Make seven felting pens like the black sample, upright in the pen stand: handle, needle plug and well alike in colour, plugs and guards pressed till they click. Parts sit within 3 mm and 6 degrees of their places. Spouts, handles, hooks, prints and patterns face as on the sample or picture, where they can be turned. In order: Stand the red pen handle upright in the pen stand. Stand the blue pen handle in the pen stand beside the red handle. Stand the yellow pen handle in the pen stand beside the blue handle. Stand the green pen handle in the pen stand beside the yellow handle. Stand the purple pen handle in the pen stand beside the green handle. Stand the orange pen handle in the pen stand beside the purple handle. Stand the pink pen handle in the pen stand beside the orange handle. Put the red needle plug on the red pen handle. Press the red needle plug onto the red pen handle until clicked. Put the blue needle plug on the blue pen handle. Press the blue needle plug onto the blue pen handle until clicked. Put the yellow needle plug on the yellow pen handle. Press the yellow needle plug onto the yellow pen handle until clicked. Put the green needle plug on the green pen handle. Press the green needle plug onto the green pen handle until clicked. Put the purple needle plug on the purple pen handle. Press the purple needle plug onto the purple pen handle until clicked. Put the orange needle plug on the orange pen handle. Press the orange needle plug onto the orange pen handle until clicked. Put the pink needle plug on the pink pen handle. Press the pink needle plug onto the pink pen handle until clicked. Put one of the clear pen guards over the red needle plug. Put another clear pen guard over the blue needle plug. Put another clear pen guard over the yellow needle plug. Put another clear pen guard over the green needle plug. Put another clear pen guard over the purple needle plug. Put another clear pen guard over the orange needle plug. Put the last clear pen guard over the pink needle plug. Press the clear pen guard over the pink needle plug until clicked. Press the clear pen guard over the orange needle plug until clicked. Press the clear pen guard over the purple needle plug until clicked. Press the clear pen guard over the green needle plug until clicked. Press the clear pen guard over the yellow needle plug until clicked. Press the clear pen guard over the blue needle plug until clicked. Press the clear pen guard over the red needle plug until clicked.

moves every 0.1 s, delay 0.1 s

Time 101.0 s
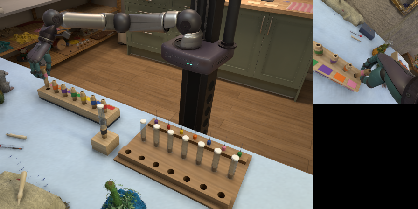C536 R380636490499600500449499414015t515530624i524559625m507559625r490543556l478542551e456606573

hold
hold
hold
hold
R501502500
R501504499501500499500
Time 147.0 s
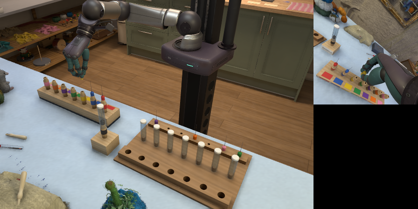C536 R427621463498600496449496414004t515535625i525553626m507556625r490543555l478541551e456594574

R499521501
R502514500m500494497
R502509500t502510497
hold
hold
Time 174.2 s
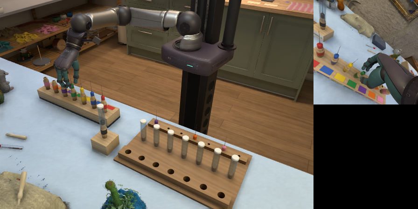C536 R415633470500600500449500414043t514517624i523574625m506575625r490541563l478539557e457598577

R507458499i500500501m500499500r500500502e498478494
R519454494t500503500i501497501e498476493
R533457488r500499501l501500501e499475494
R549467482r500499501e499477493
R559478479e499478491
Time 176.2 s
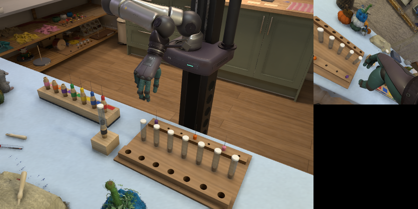C536 R498629439500600500449500414045t515517624i524577625m506577625r490540566l479539560e453574532

R507521500
R502514501500500500500
R501509501
hold
hold
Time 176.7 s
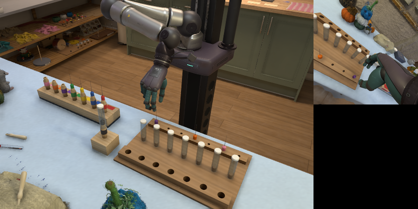C536 R500636438500600500449500414045t515517624i524577625m506577625r490540566l479539560e453576529

hold
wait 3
R499500502
hold
hold
hold
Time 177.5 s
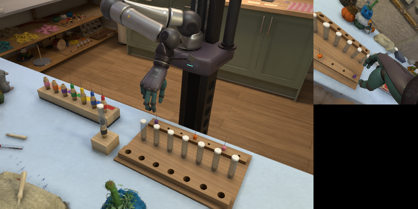C536 R500637439500600500449500414045t515517624i524577625m506577625r490540566l479539560e453576530

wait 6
R501508501t500505500i500495500m500496500
R501518500
R502530500i500495500m500496500e496518495
R502537500t500504500i500495500m500496500e497522492
R502538501t500504500i500495500m500496500e497524493
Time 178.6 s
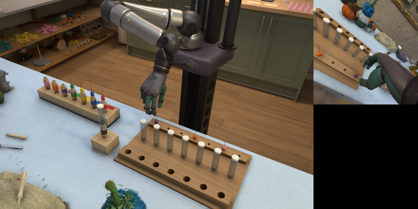C536 R500645438500600500449500414035t515522624i524571625m506572625r490540566l479539560e452581528

R501534501t500504500i500495500m500496500
R500527502t500504500i500495500m500496500
R500519501t500504500i500495500m500496500
R500511501t500504500i500495500m500496500
Rt500504500i500495500m500496500
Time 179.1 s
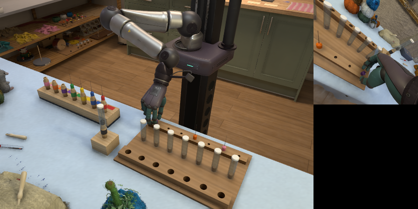C536 R500655438500600500449500414023t515527624i524564625m506566625r490540566l479539560e452586526

Rt500504500i500495500m500496500
Rt500504500i500495500m501496500
Rt500505500i500495500m501496500
R501499501t500505500i500494500m500496500
R501497501t500505500i500494500m500495500
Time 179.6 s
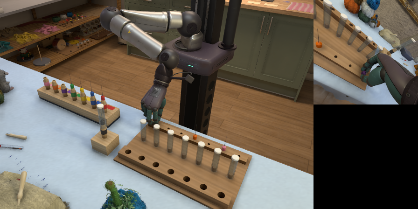C536 R500656438500600500449500414009t515534625i524556626m507560625r490540566l479539560e452587526

R501494501t500500499i499499499m500495500
R500489501t500499499i499500499m500495500
R500483501t500506498i499496498m500499499
R499473501t501513497i499493498m500499498r500500498l500500498e501488505
R496463503t501515496i499492498m499498498r500500497
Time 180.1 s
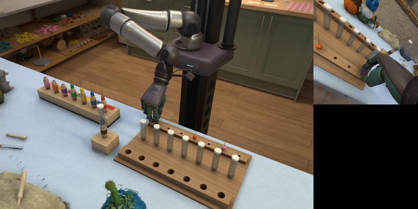C536 R500651438500600500449500414006t515535624i524554625m507557625r490540566l479539559e452584527

R488452506t501512497m499496498l501500497
R478445510r500500497e502474533
R467445514t502510497i498494498m500494497r500500497l501501497e502478545
R458449518r500500497e502486552
R450458521e503493556
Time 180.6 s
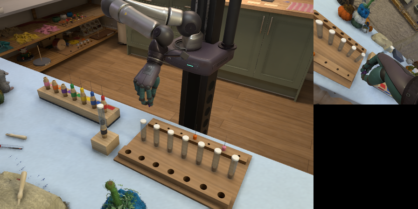C536 R491631442500600500449500414004t514536624i525552626m506557625r490540561l479540555e452575541

R445465523499500500500m500495498r500500497l500500498e505498557
R440473525e506505555
R438478526e507510552
R437483527499500500500r499501498l500501498e508513547
R436486527499500501500e508515541
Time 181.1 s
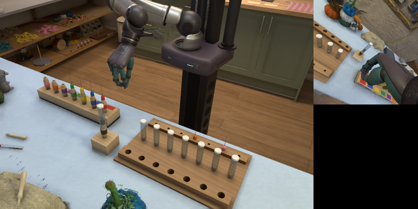C536 R466619452500600499449499414004t514536624i525552626m506558625r490540558l479540552e455577563

R436488527499500501500e508515536
R436489527499500501500t503511497m500494498r500502499l500501499e508514530
R436489526i498494498e507514526
R436488527499500501500t503512496i498493498m499493497e506513520
R436490527t502514495i497492497e504514515
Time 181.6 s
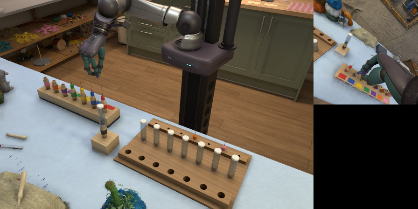C536 R442615461500600498449498414004t515536624i525553626m507557625r490542556l478542551e457582574

R436493527499500501500m499492496r500501500e503513511
R436498527e501513506
R437503526499501501500e500515504
R443514524m500493497e499519502
R451524521499500501500
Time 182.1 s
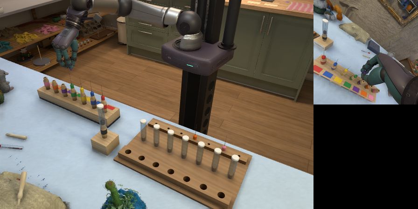C536 R415614472499600496449496414003t514536624i524552626m505557625r490543556l478542551e458587578

R466531515
R480532509
R492527504
R498521501e500513502
R501514500500500500500e500510500
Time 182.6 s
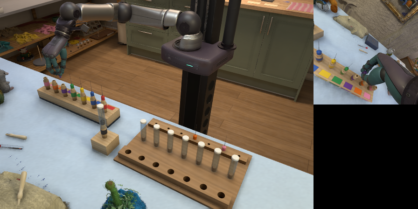C536 R403627477499600496449496414003t514537624i524552626m506557625r490543556l478542551e458596579

R502509500
hold
hold
hold
hold
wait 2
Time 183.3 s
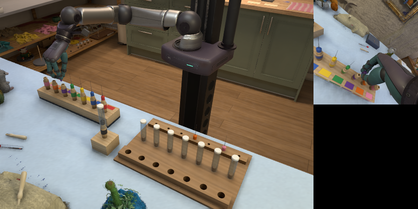C536 R403629477499600496449496414003t514537624i524552626m506557625r490543556l478542551e458598579

R502499499
hold
hold
R502499500
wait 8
R503502500499500500500
R504505500
R503507501498500500500
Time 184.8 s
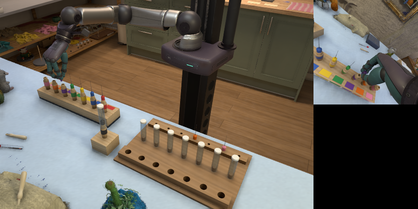C536 R403629476499600495449495414003t514537624i524552626m506557625r490543556l478542551e458598579

R502506501
R502506501
R502505500
R502506500t501513496m500492496
R502507500
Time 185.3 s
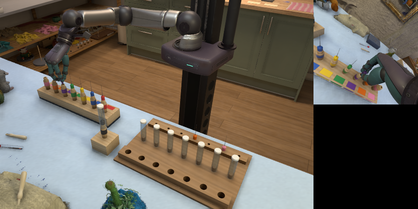C536 R404632476499600494449494414003t514537624i524552626m506557625r490543556l478542551e459600580

R501507500
R501507500
Re500507499
hold
Rt502512496i499494498m500494497
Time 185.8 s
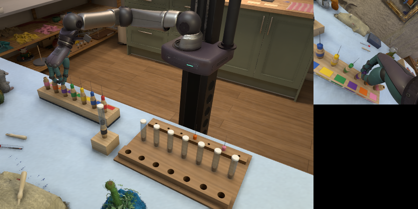C536 R404635476499600494449494414004t514536624i524552626m506557625r490543556l478542551e459602580

Rt501510497i499495498
hold
hold
Rt501505499i499498500m500497499
Rt500501500i500500501m500500501
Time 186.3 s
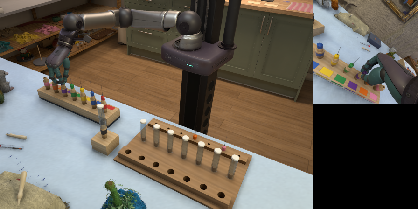C536 R404635476499600494449494414004t514536624i524552626m506557625r490543556l478542551e459602580

R502498501t500498500i500502500m500502500
R501498500t500496500i501507501m500504500
R501496500503500500500t500494499i500512499m500507499r500499502l500499501
R500494499506500499500t501495500i501514499r500500504l501497503
R500493500506500499500t501499500i500510499m500501500r500499504l500499504
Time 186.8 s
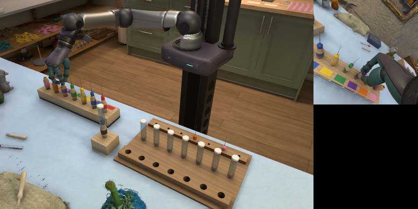C536 R403635476499600495449496414015t514531624i524559627m506563625r490542557l478541551e458600579

R500494500i500502499r500497504l500499503
Ri499498500r500498504l500501504
Rr500499505l501499504
Rl501499504
hold
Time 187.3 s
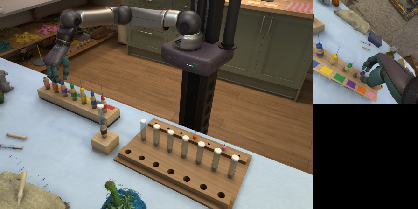C536 R403633477500600500449500414018t515530624i524563626m506563625r490540564l479539558e458598578

Rr500500501
hold
Rt500505500i500494500m500496500
hold
Rt500505500i500493500m500495500
Rt500505500i500493499m500495500
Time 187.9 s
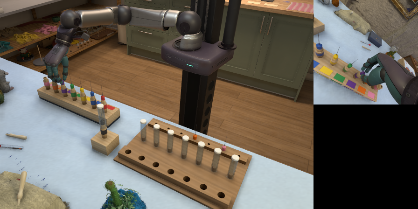C536 R403633477500600500449500414008t515535625i524557626m506559625r490540566l479539559e458598578

Rt500505500i500493499m500495500
Rt500501500i500498500m500495500
R501499500t501505498i499498499m500499499
Rt501510497i499497499m500498498r500500499l500500499
Rr500500497l500500498
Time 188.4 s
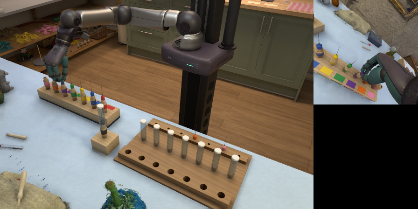C536 R403633477500600500449500414002t515538624i524553625m506555625r490540566l479539559e458598578

Ri499496499m500496499l500500497
Ri499495498m500495498r500500497
R502501500i499496498m500496498r500501498l500501498
R502502500
R502504500
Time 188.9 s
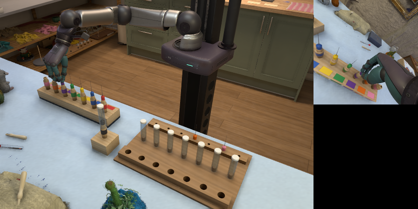C536 R403633476500600500449500414000t515540624i524552625m506555625r490541562l478540556e458598578

R502507500m500497499
R502511500
R502515500
R501517501
R501518501
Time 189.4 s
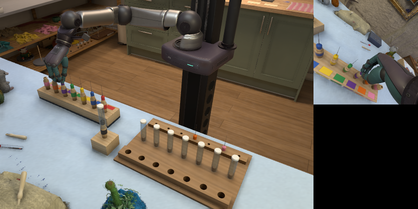C536 R403634476499600499449498414000t515540624i524552625m506555625r490541562l478540556e458598578

hold
R501515500
R501510500e499505498
R501507500e499503498
R501505500e499503498
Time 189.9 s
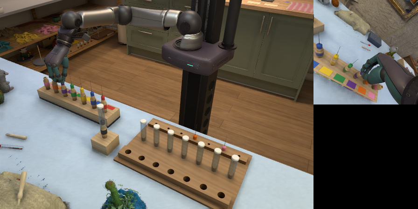C536 R403634476499600499449499414000t514540624i524552625m506555625r490541562l478540556e458598578

R501504500
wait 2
R501504500i499497499
Rt501498500i500503501m500503500r500500501l500500501
R501503500t500486501i500514501m501514500r500500502l500500502
Rt500477501i500524501m500520500
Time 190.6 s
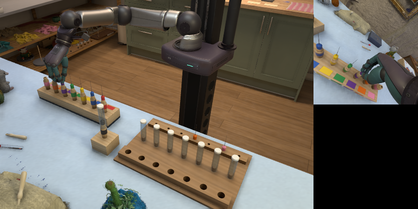C536 R403634476500600499449499414005t515538624i524555625m506559625r490541563l478540556e458598578

Rt501477500i500522500m500518500r500500502l500500502
R502498501t500487500r500500502l500500502
R502491501t500496500i499503499
R504482500r500499501
R509469497r500499501l501499501e499484498
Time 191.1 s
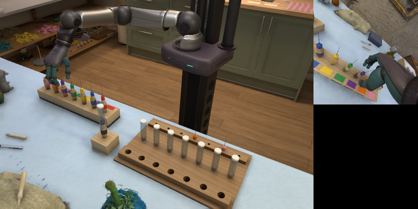C536 R403632477500600500449500414045t515517625i523576625m506577625r490541565l478540559e458597578

R517459493e499479497
R531456487e499474495
R543460481e500472495
R555469476e500475494
R561478473e500478494
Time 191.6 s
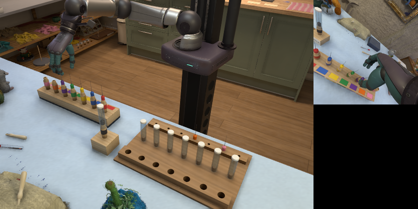C536 R416617471500600500449500414045t515517625i523576625m506577625r490540566l479539560e458587576

R565488472e499482492
R566496472e498483488
R566501472e496486483
R566505472e495486479
R566506472e494486475
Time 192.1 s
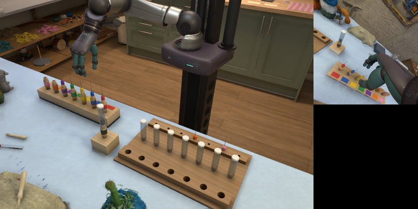C536 R442615459500600500449500414045t515517625i523576625m506577625r490540566l479539560e457581571

R566507472e494485470
R566506472e494484464
R566507472e494484459
R566507472e495484454
R565507472e496485450
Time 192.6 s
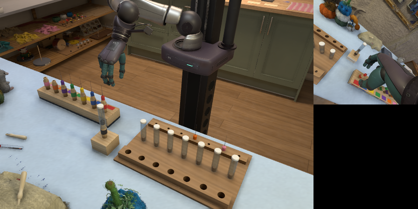C536 R469618447500600500449500414045t515517625i523576625m506577625r490540566l479539560e454574557

R566507472e499484444
R565506472e502484440
R566507472e506484436
R565507472e510486434
R566507472e515487431
